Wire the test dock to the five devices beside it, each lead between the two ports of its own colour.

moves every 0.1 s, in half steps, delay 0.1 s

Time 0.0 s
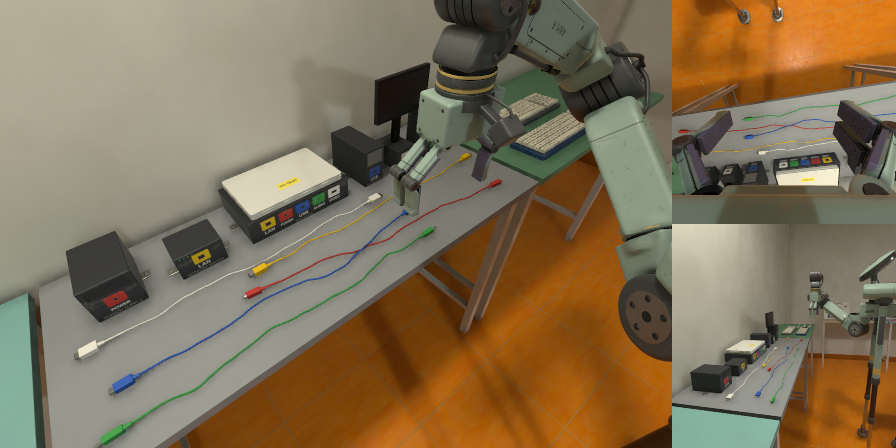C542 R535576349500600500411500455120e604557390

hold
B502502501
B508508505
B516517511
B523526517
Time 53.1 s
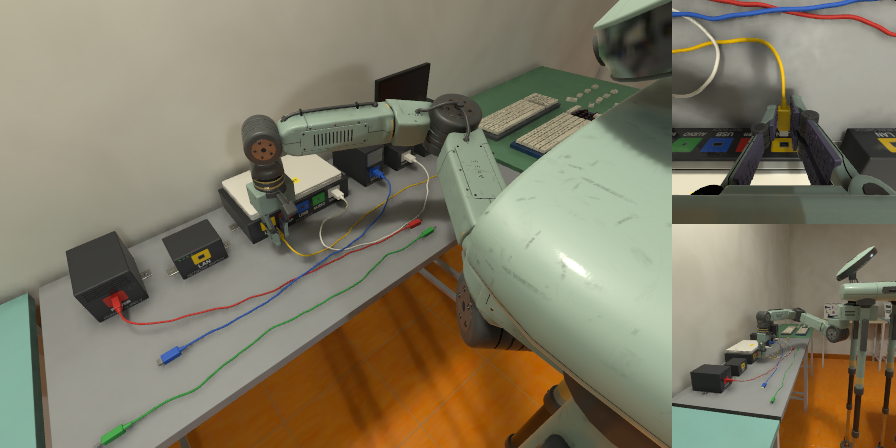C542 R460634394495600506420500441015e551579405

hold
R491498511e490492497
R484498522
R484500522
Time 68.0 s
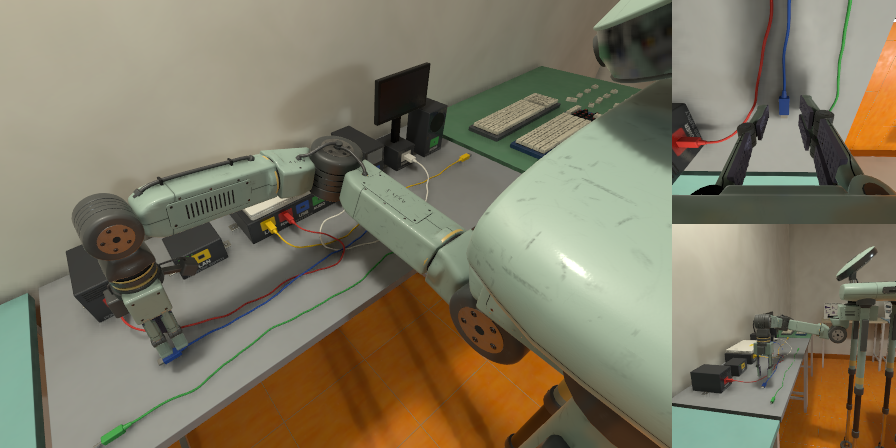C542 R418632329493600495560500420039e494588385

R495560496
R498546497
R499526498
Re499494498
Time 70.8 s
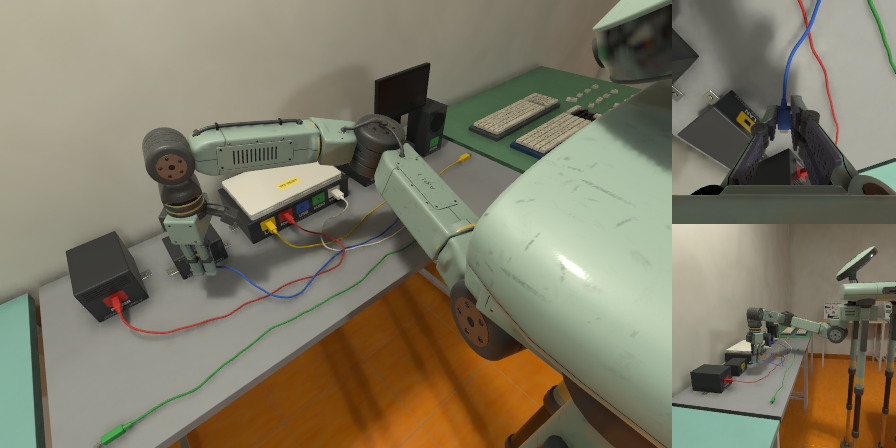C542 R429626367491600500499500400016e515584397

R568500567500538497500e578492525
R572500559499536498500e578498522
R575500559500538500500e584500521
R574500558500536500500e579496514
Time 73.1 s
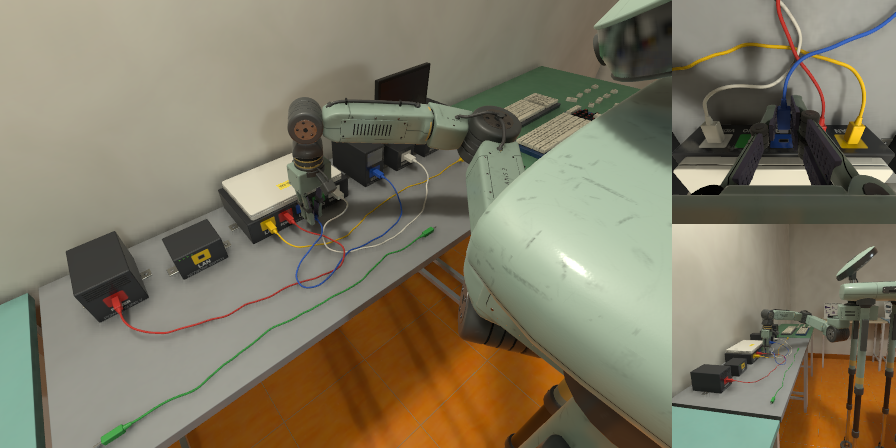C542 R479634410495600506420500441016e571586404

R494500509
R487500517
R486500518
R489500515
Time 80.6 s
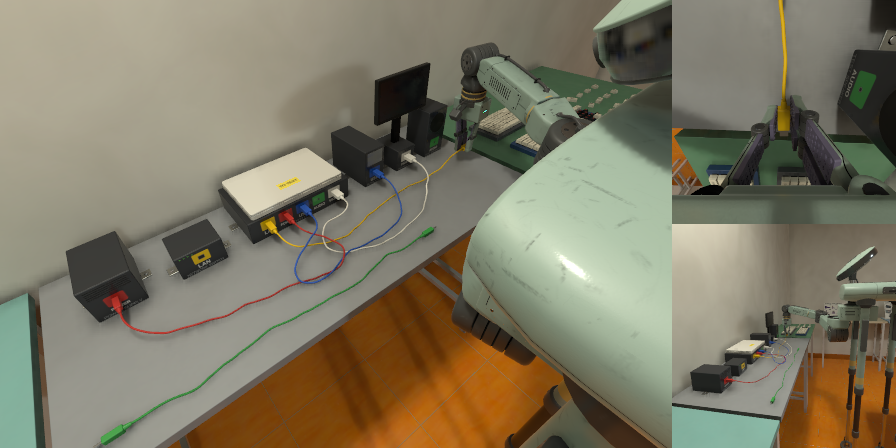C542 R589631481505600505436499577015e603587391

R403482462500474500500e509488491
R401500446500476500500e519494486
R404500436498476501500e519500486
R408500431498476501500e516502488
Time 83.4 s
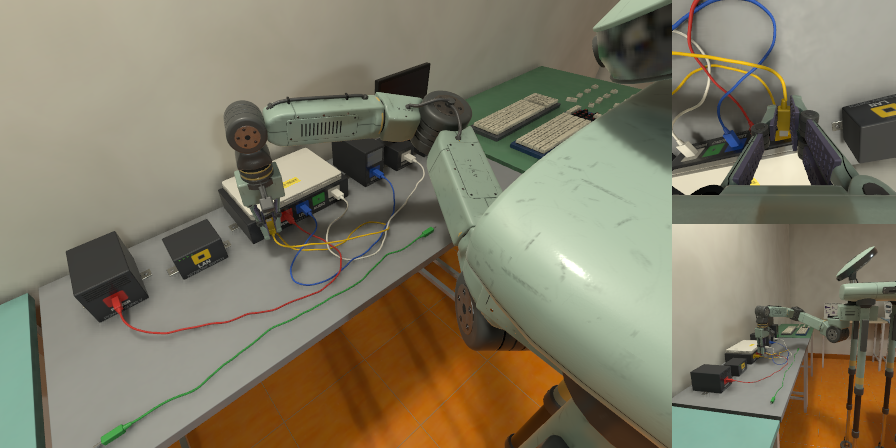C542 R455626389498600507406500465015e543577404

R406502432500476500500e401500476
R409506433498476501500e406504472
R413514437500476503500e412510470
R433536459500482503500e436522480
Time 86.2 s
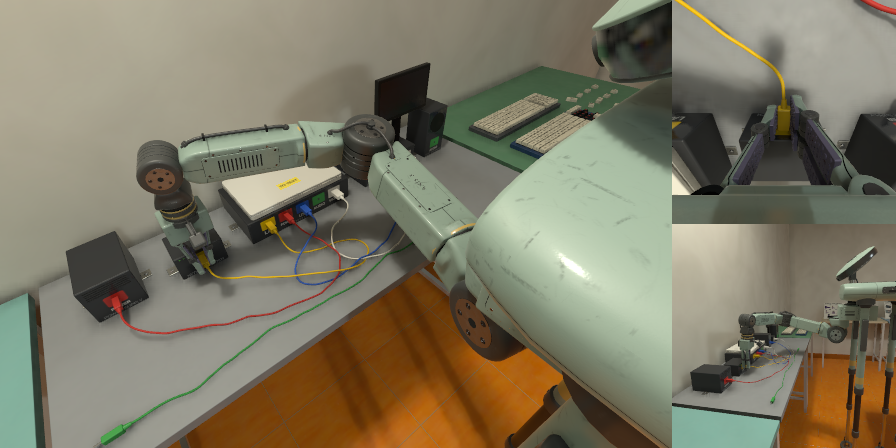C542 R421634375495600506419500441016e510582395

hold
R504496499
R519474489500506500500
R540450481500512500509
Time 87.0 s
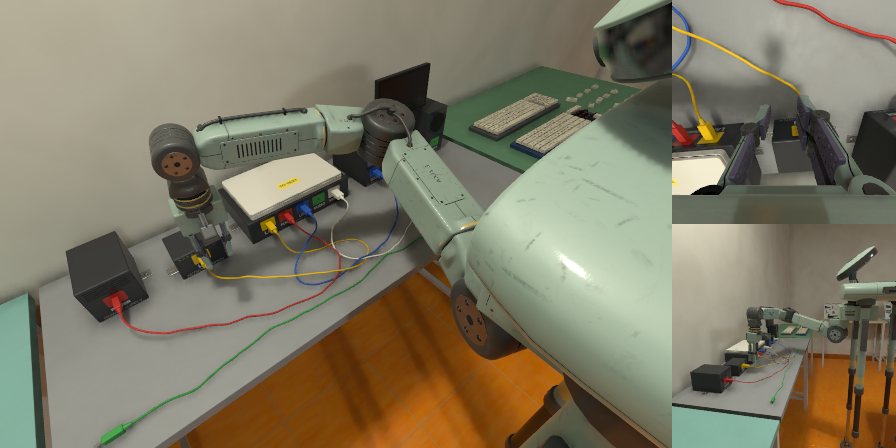C542 R434625372495600508412500453034e521576398

R609500527499540498500e602492522
R609502527499540498500e605490515
R609500527499540498500e607490509
R610502526499540498500e610494502
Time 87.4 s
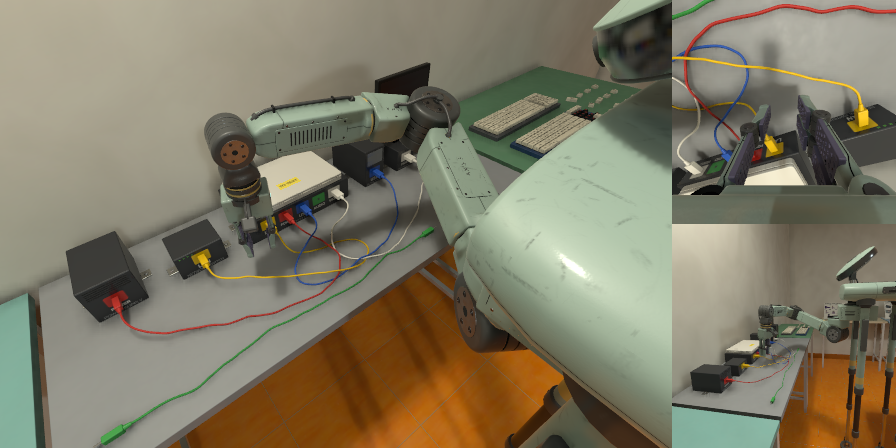C542 R456624378497600508402499480034e542574403

R612502528499540498500e610496495
R609502527499538498500e611500489
R608500526499538498500e610500482
R610502526499540498500e612502473
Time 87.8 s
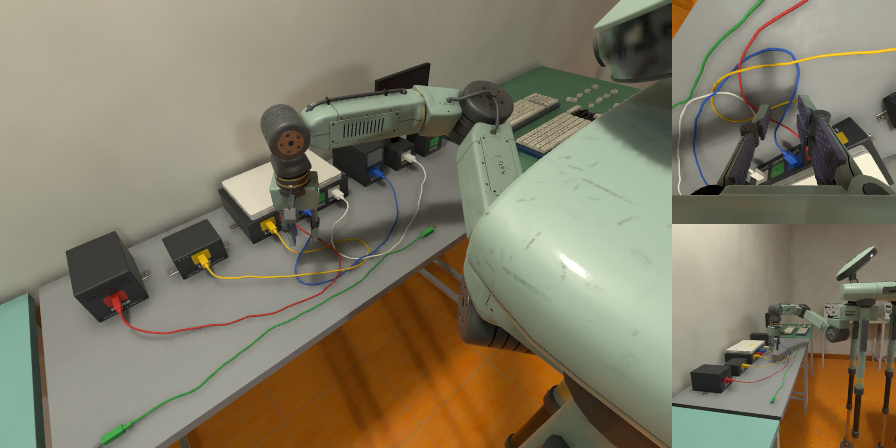C542 R481625384500600508401499511034e571573401

R610502526499540498500
R612502528499540498500
R609500527499538498500
R609500527500540497500
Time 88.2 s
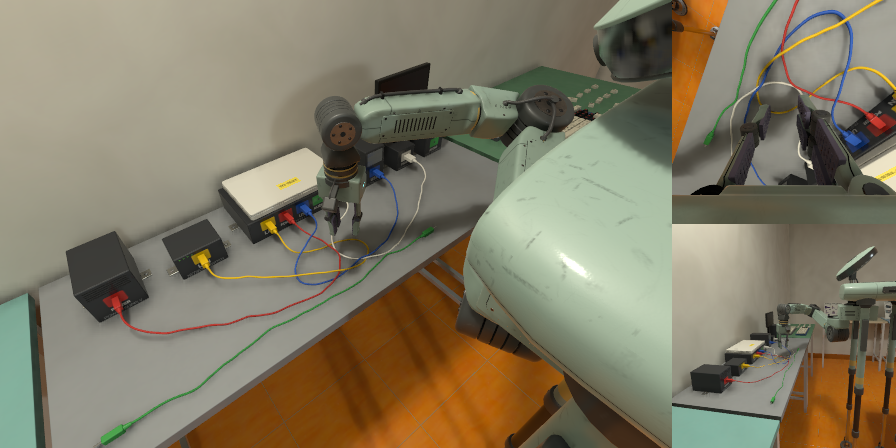C542 R504625389502600507408499538034e595576393

R606500527500538497500e593506437
R609504527499540498500e596510428
R610510526499540498500
R605518525499538498500
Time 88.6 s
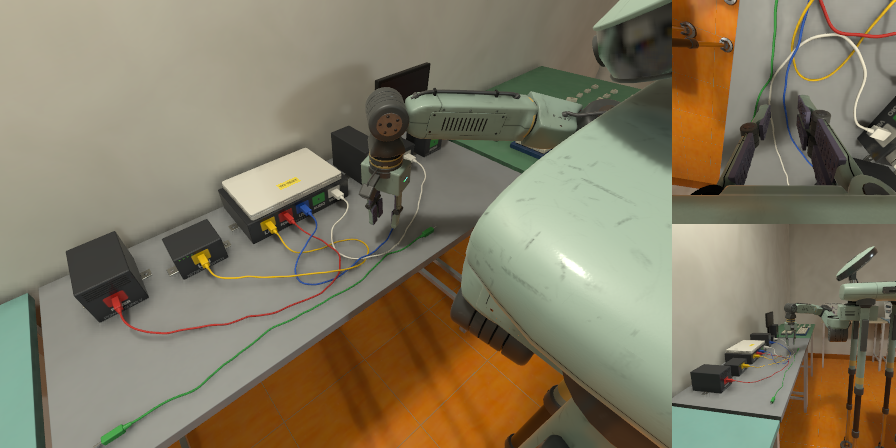C542 R527625395504600506422499563034e615579378

R592528522499534498500e566496420
R578534520502532499500e551484424
R548522512502520499500e528486453
R518508504
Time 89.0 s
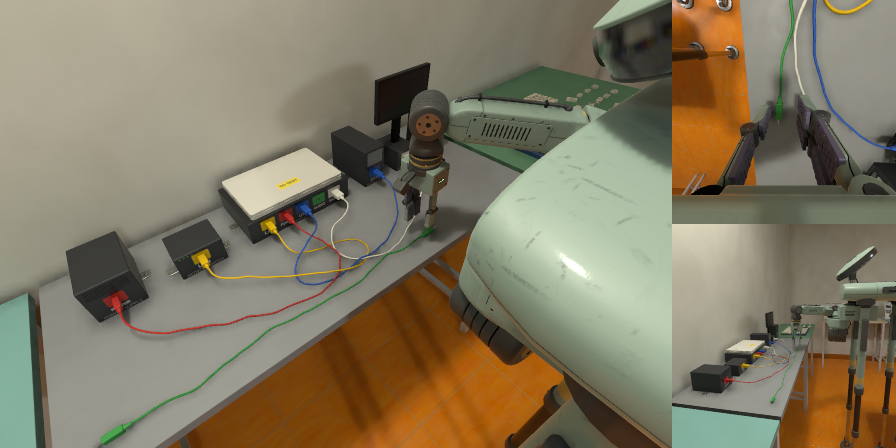C542 R543630399506600505437500578034e625579366

hold
hold
R501524502500500500487
R504550502
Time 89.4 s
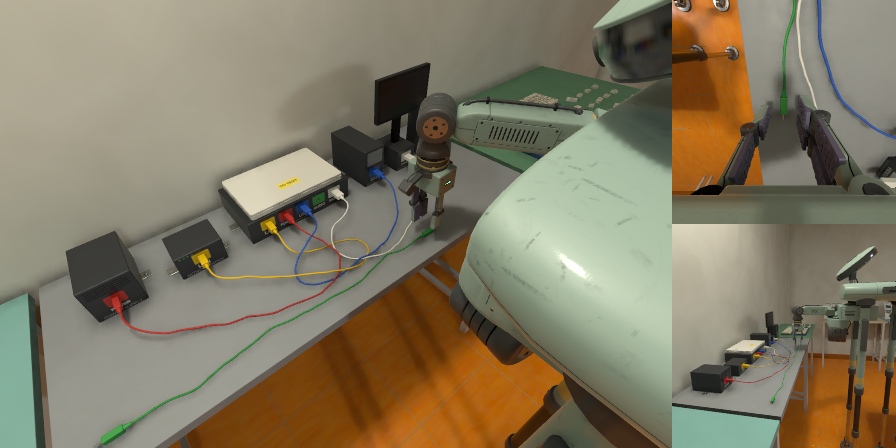C542 R546632399506600505440500580034e626580364

R504558502
R503546500
R501524502
R500510500
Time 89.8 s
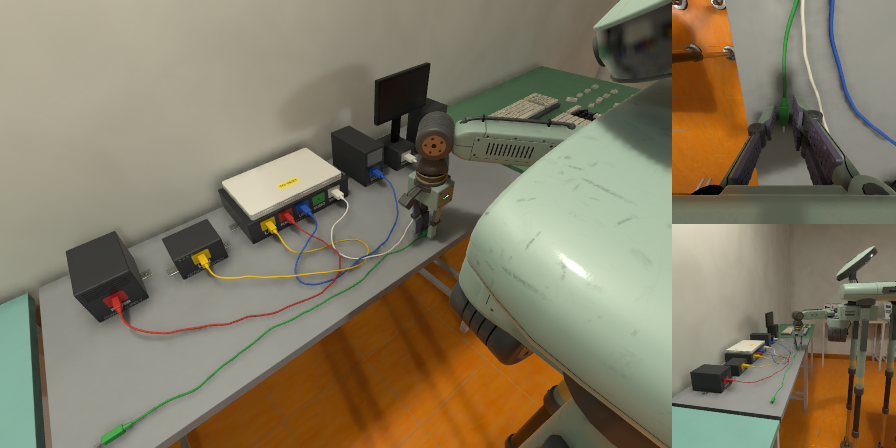C542 R546642400506600505440500580021e627584365

hold
R500500500500500500479
hold
hold
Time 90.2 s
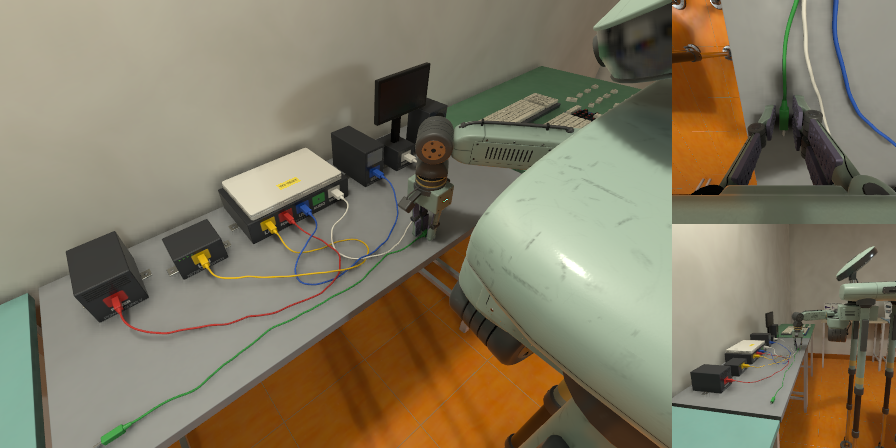C542 R546643400506600505440500580021e627585365

hold
hold
hold
hold
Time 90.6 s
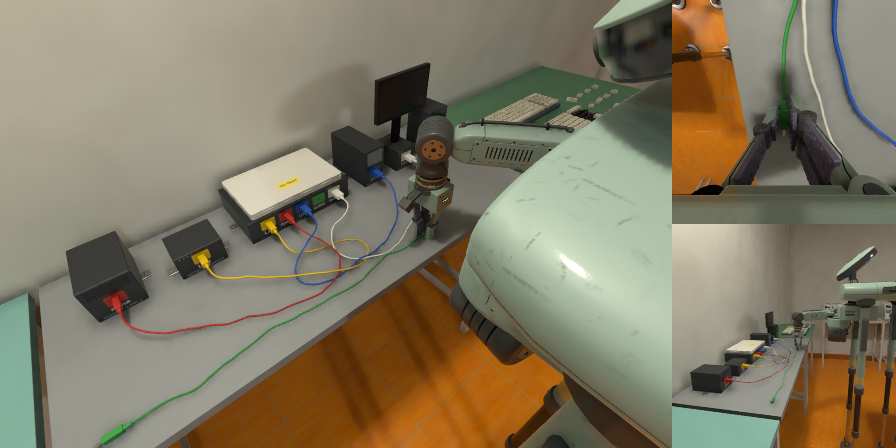C542 R546643400506600505440500580011e627585365

hold
hold
hold
R500468500500492500500
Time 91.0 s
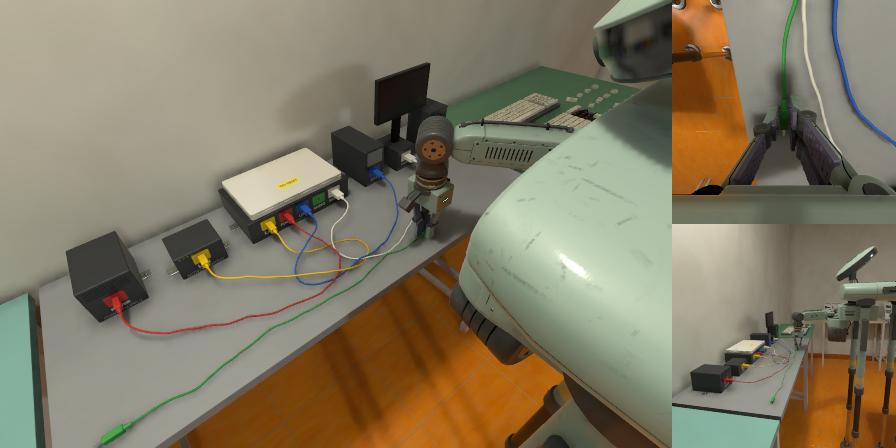C542 R546643400506600505440500580011e627585365

R502436503500482500500e495472494
R507422517502472499500
R514430537499466498500
R522454558499462498500
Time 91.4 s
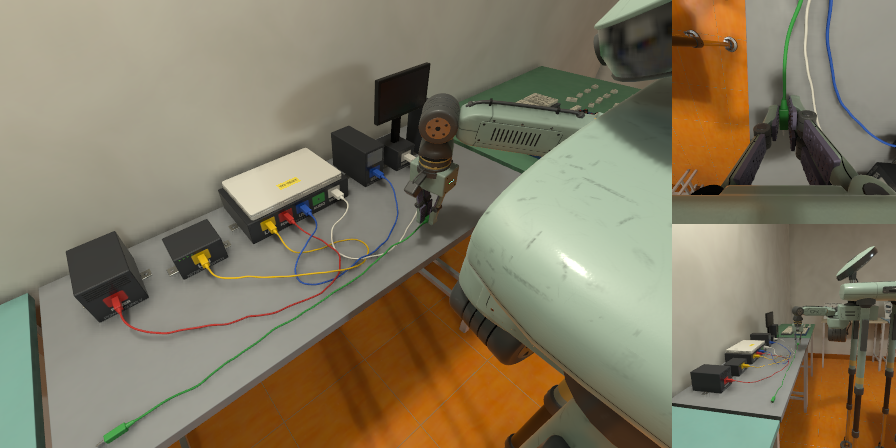C542 R548629403505600506427500568011e627580364

R530474572500460500500e497498502
R532492578500460500500e498486497
R534498581502460499500e495492504
R534502581503460500500e495514514
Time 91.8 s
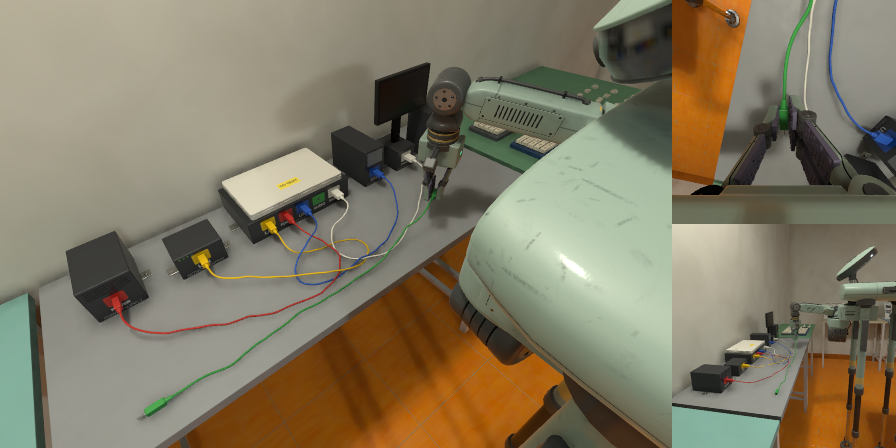C542 R554625419504600506410501544011e626580365

R531502581503460500500e494522519
R533500583503460500500e489524525
R533500580502460499500e488516524
R534502581502460499500
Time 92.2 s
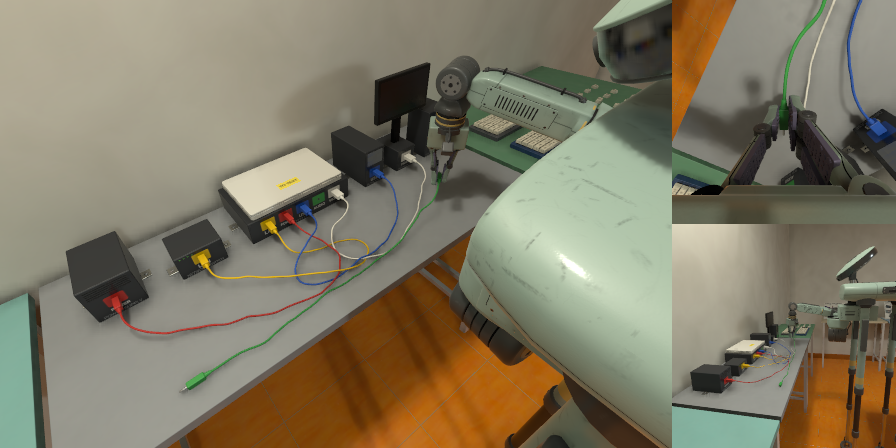C542 R560625433501600507402500521011e625583368

R533502580502460499500
R533500583502460499500
R531500581502460499500e475504530
R533500583503460500500
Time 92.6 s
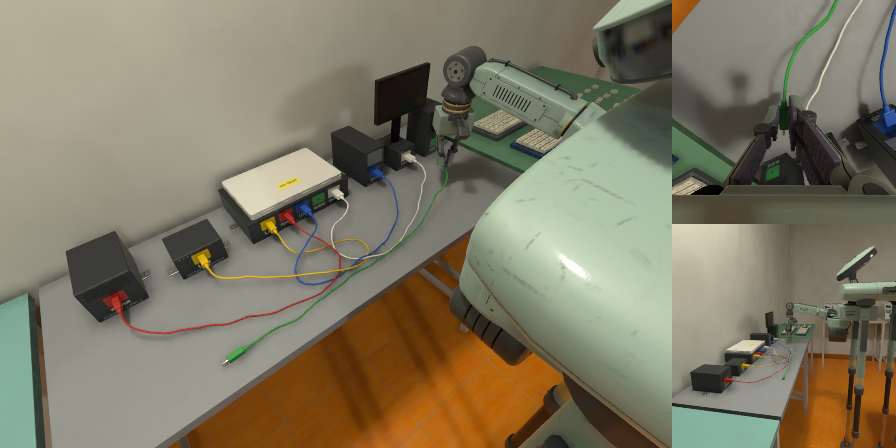C542 R568625452499600507401500489011e619586376

R533502580503460500500
R533502580502460499500
R531502581502462499500
R533506583502460499500e448496545
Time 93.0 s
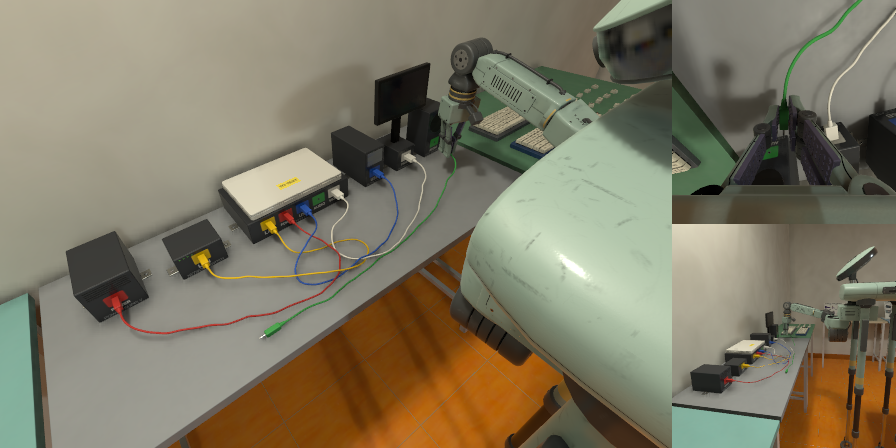C542 R574626467497600506407499464011e614588382

R528516576502462499500
R519534560503470498500
R508548541504480499500
R501536522503490500500
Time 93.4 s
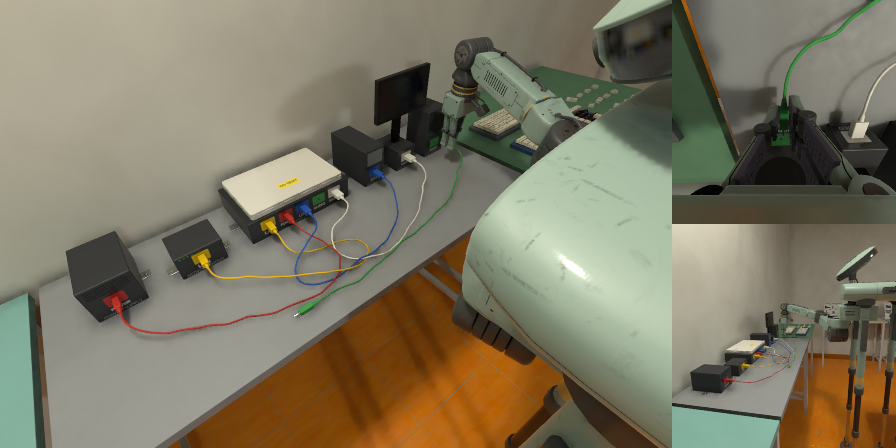C542 R579631480495600506418499443011e603589391

R500514507500496500500
hold
hold
R491500509
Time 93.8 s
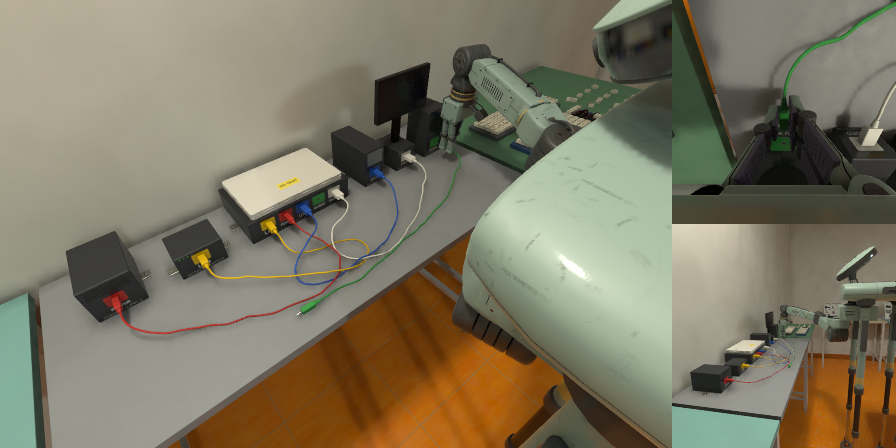C542 R579634482495600506419500441011e602591392

R486500518
R484500519
R489500515502500499500
R489498515
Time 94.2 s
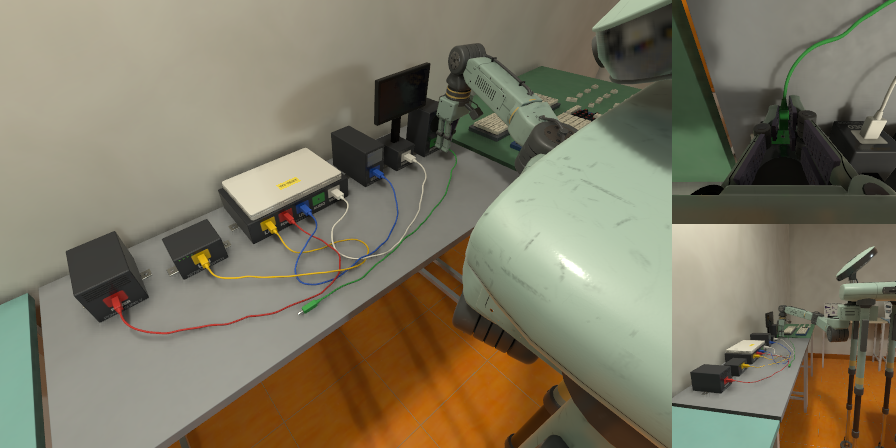C542 R577634485495600506419499441011e598591395

R484498519
R482500523
R480500524
R484500519
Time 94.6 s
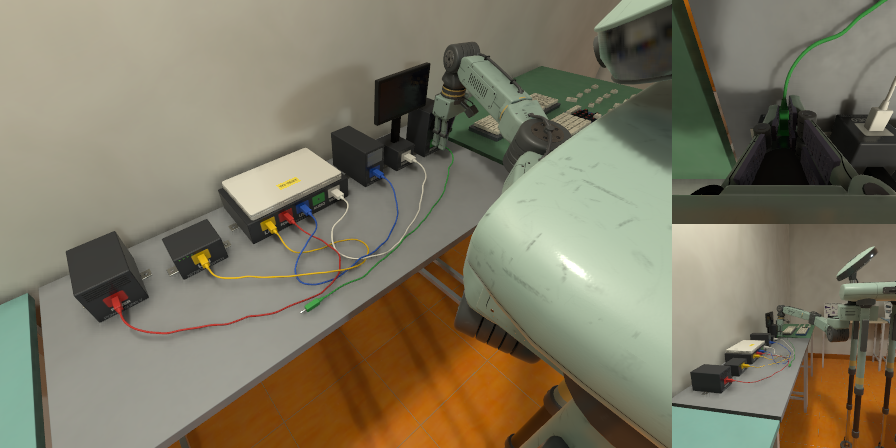C542 R575634488496600505419500441011e593591397

R488500514
R495500506
R500500497
R502500496
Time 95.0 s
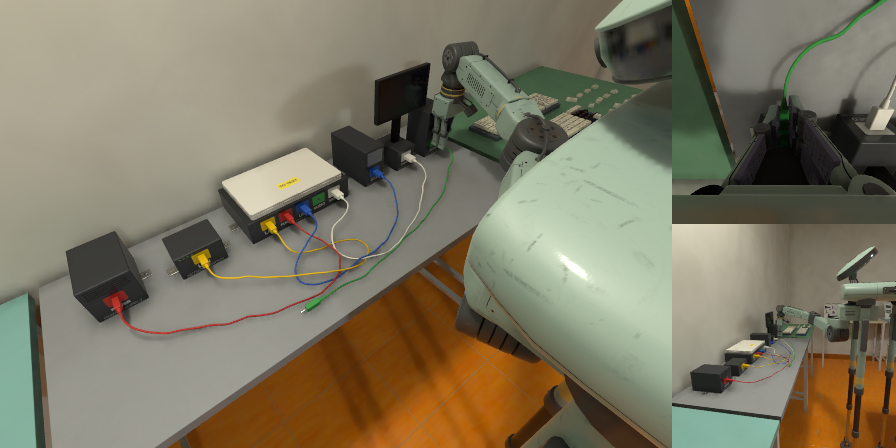C542 R575634488496600505419500441011e591591398

hold
hold
R499498498498500501510
hold
hold
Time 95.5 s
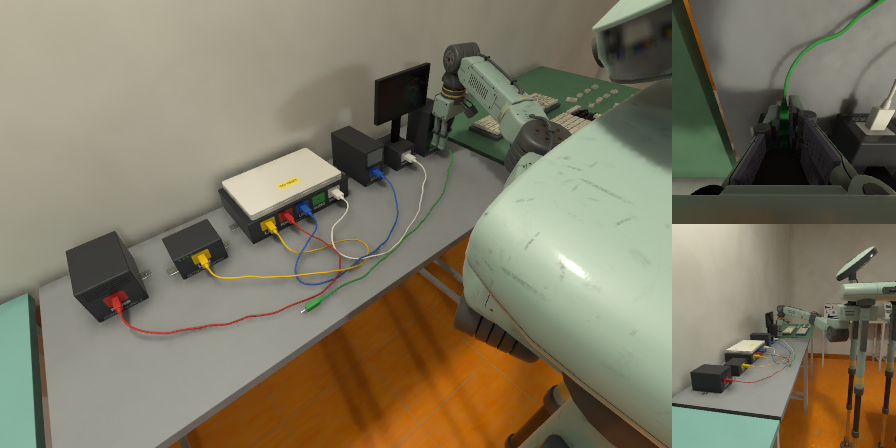C542 R575634488495600506419500441012e593591397

hold
R502498496500498500500e509492491
R506474478500496500500
R506450456500492500513
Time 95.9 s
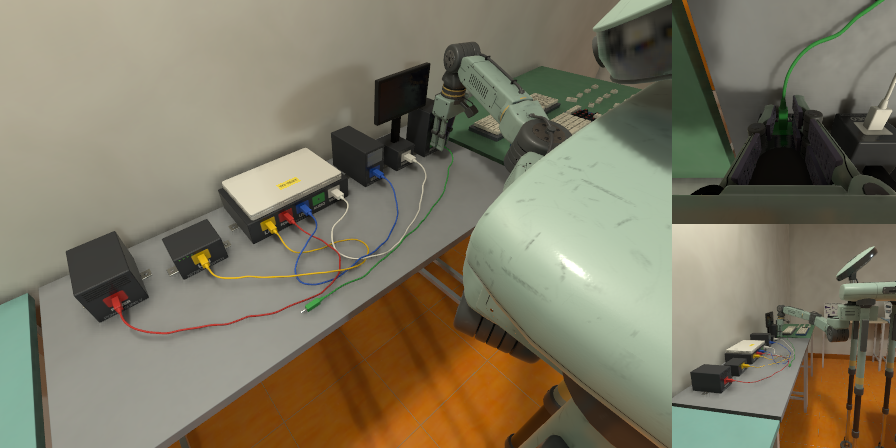C542 R575633487495600506420500440021e595589396

R485452432500482500500
R461470415500474500500e564494456
R443488408500468500500e558500458
R437496407498468501500e546504464
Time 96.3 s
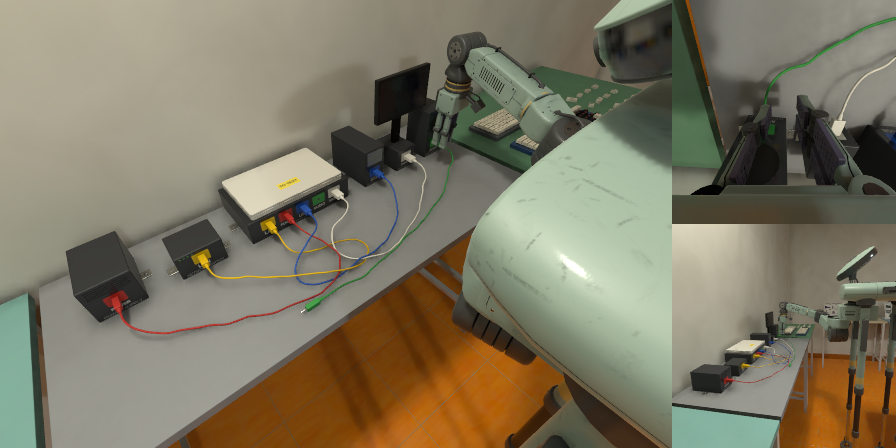C542 R572625475495600506427501432034e605587389

R432500406497468502500e534508473
R432502406498468501500e528508477
R433500411498468501500e521508482
R433500411498468501500e518488480
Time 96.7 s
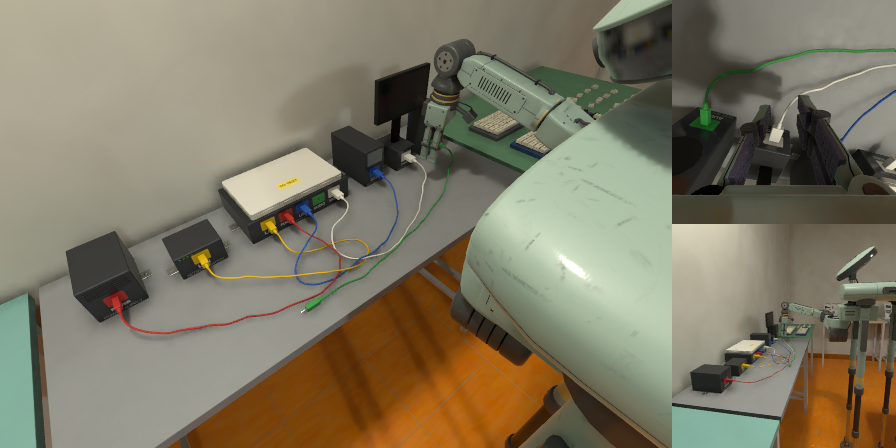C542 R559625456494600506444501417034e613588383

R430500407497468502500e513474481
R432502406497470500500e508480487
R432502406497468500500e502494496
R433502411498468501500e497500502
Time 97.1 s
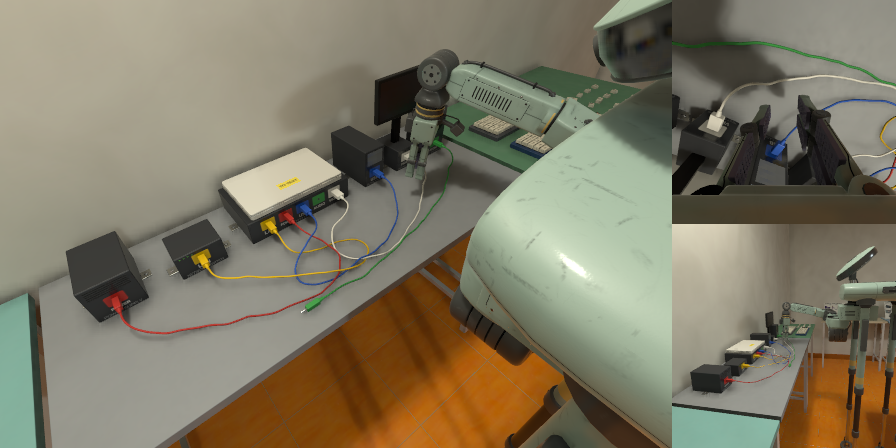C542 R545625437493600504463501407034e616585379

R430500407497468502500e493500507
R431498409498468501500e489500513
R431500409498468501500e481498519
R431502409498468501500e475498523
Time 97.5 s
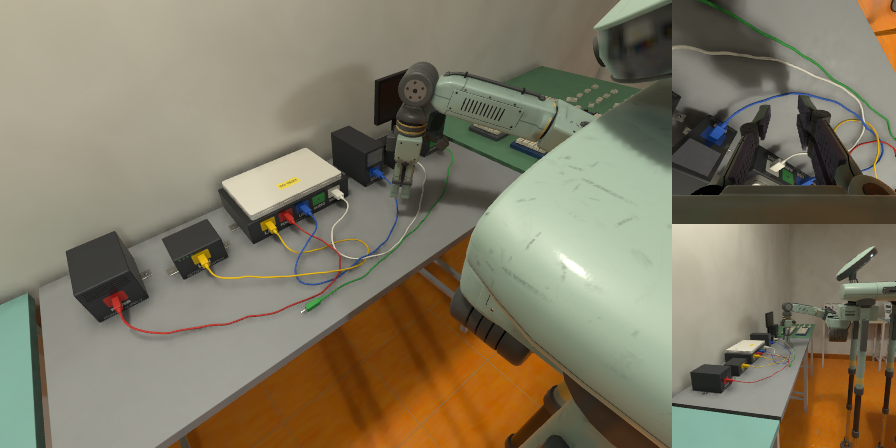C542 R531625419493600502485501401034e615584380

R433502411498468501500e467492526
R431500409498468501500e461492531
R430500407498468501500e454490536
R431500409498470501500e448488538
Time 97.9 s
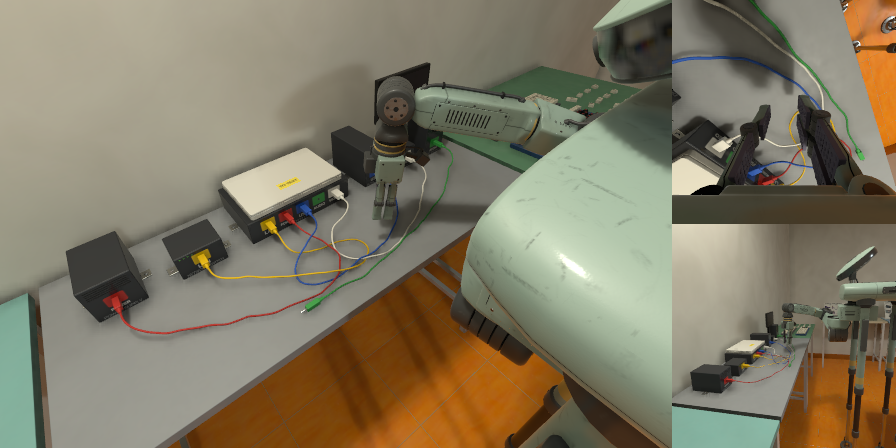C542 R517625400492600500508501400034e609583385

R433500411498470501500e439486539
R433500408498468501500e428484540
R433500408498468501500e419480539
R435502411498468501500e409486539
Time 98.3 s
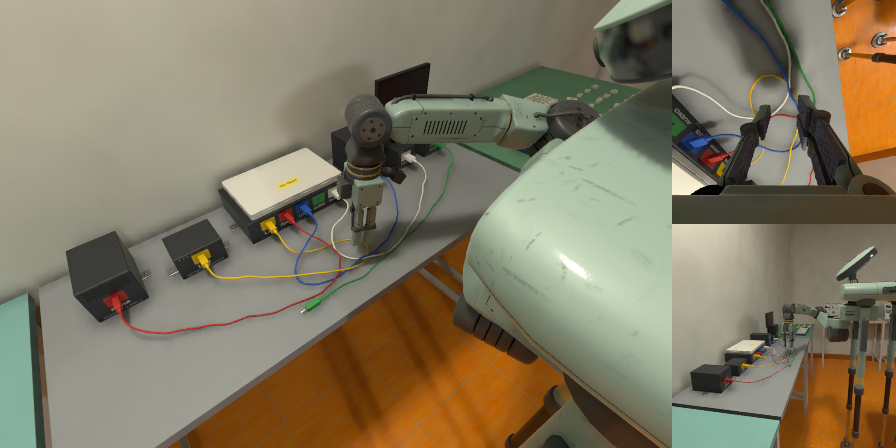C542 R504625381493600498529501404034e596579393

R434510412498468501500e400502543
R434520412498470501500
R442528421498472501500
R453530435498476501500
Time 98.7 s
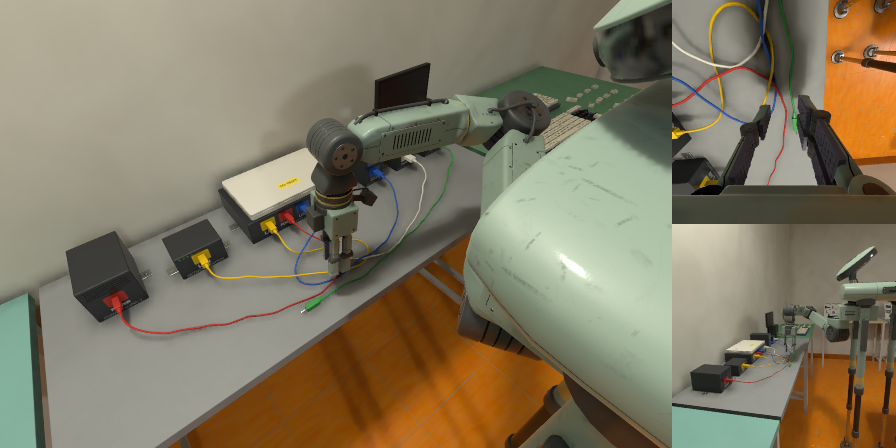C542 R488628360493600496552500415034e571577402

R473522463498486501500
R489510485
hold
hold
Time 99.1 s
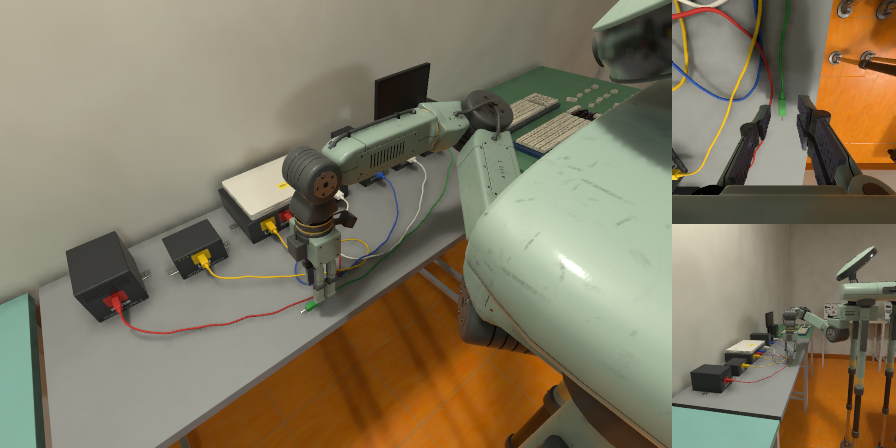C542 R484632353494600495559500420034e564578404

R498500501500500500500
R498504501500500500485
R494524499500498500500e494504502
R492544496500496500500e489512505
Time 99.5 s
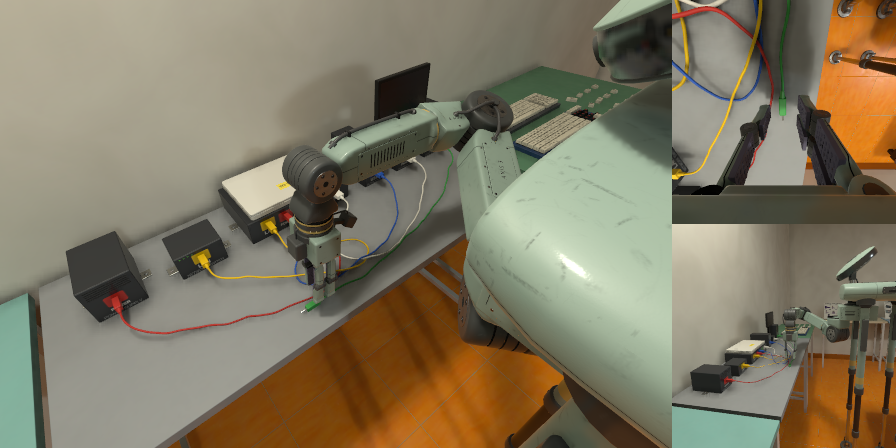C542 R483632354493600495559500420032e564578404

R492550496e487518507
R495542496500498500500e492516506
R499524498
hold
